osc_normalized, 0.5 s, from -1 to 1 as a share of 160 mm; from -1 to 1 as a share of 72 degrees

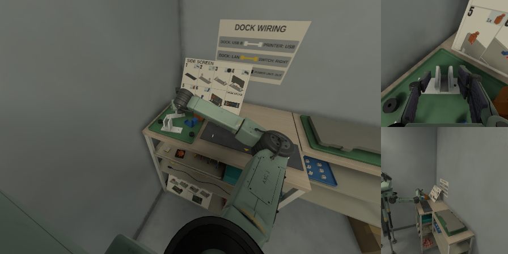R 795 357 913, 60 47 -65, 62 -79 0, 60. Base. Head 23 42. Camera 233 33 1345, 68 29 -68, 39 -92 0

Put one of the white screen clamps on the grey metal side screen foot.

[0.017, 0.013, -0.051, 0.000, 0.000, 0.000, 0.01, 0.000, 0.000, 0.000, 0.000, 0.000]
